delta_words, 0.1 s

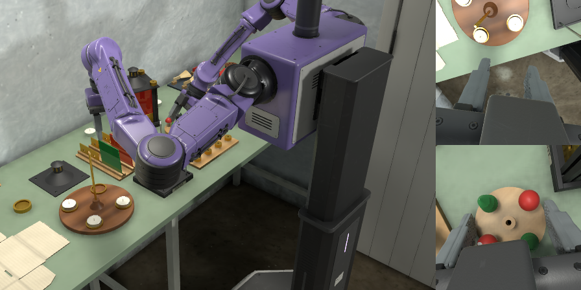R -126 960 1570, -48 82 -30, -52 0 85, 88. L -262 715 1136, 0 100 0, 93 0 38, 46. Base. Camera 986, 1 55 83, 100 -2 0

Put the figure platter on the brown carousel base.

R right 1 up 52 close 10 L right 0 B500500500
